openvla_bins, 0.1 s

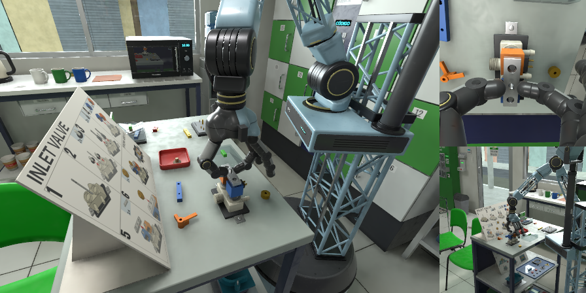R 29 65 544, 3 86 50, 94 -20 29, 14, tips 0 -22 158, 30 95 176, 0 16 160, -30 95 176. Camera 427, 2 -86 -50

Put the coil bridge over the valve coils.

128 129 128 126 127 129 0 128 128 128 128 128 128 128 128 128 128 128 128
